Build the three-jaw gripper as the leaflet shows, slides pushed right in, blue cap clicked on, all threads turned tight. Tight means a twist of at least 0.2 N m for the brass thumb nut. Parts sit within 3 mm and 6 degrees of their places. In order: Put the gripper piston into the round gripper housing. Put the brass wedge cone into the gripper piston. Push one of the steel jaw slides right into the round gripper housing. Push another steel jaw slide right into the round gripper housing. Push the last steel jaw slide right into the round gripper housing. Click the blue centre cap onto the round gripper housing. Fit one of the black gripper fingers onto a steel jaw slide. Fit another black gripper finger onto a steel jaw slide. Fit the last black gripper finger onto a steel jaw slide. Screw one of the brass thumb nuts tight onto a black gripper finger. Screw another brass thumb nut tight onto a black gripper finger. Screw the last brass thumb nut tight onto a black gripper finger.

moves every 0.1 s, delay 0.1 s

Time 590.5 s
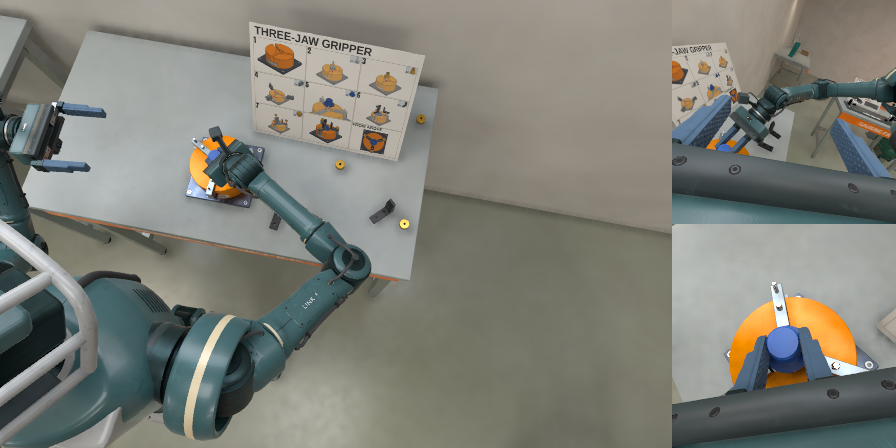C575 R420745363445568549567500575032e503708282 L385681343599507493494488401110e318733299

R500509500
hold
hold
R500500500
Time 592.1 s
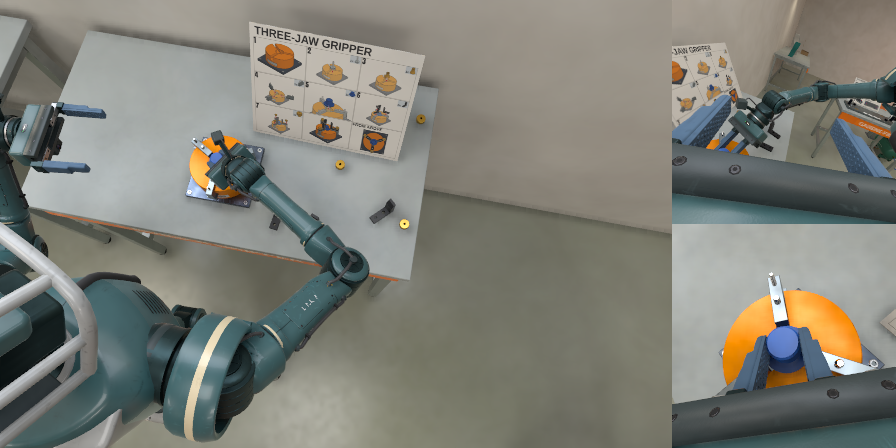C575 R420749363445567550567499574032e502710282 L385680342599507493494489401110e318733299

R500498500
R500497500
hold
hold
R500498500
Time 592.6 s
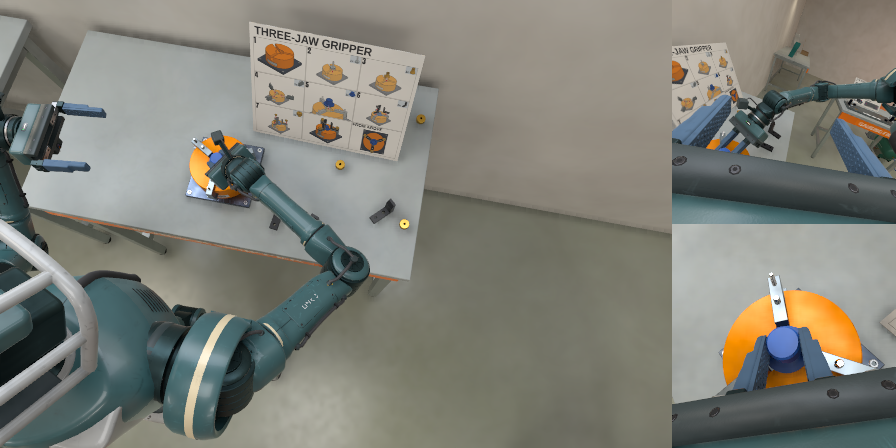C575 R420749363445567550567499574032e502710282 L385681343599507493494488401110e318733299

R500499500
R500500500
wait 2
R500500500500500500523
hold
R500501500499500500500
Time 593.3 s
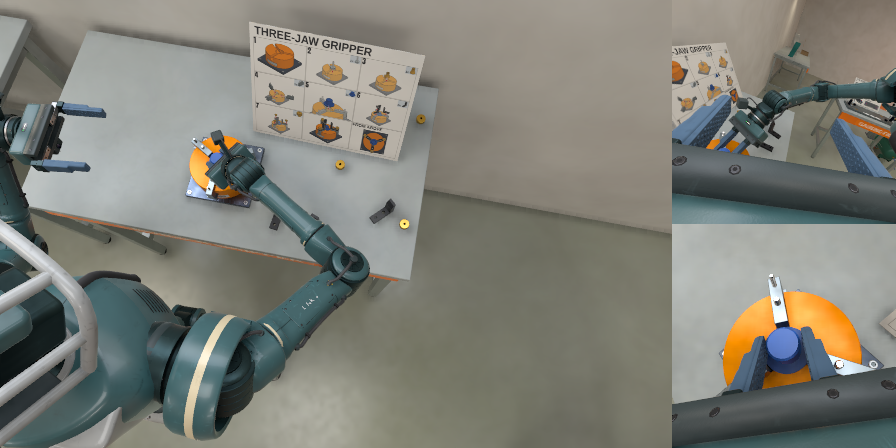C575 R420748364445567550567499574042e502710282 L385681343599507493494488401110e318733299

hold
hold
hold
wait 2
R501487499500501500488 L495503504500496502500
